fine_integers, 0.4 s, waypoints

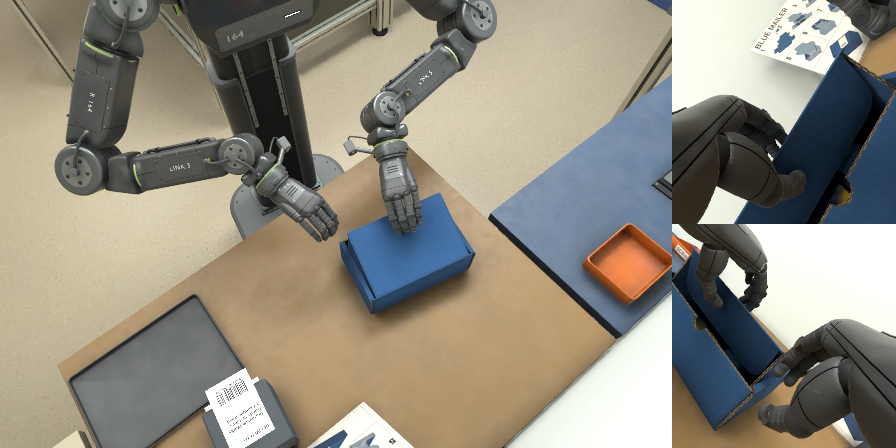R 464 -61 115, 39 21 -90, 81 39 44, 26, tips 13 20 104, 18 58 105, 3 59 105, -11 59 102, -23 61 92. L 520 69 109, 54 0 -84, -77 42 -49, 25, tips 14 -28 103, 17 -68 106, 3 -63 106, -10 -73 102, -23 -74 92. Base. Camera 891 -196 938, -45 17 -88, 45 89 -6
46428,-6113,11508,15126,24194,5784,2603,1318,1995,10406,1763,5844,10506,332,5873,10541,-1078,5877,10186,-2298,6058,9189,52031,6899,10872,-14166,22215,-4115,2541,1404,-2759,10314,1708,-6816,10555,287,-6304,10610,-1049,-7259,10247,-2339,-7398,9166,0,0,0

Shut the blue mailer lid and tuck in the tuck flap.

49773,-16148,11870,15258,22611,8349,2611,1315,2005,10406,1765,5831,10504,335,5881,10540,-1074,5957,10256,-2302,6071,9190,51097,7140,9998,-15419,24160,-2417,1942,1275,-2311,10401,1748,-7139,10565,362,-5336,10423,-1049,-5918,10246,-2342,-6134,9202,0,11,0
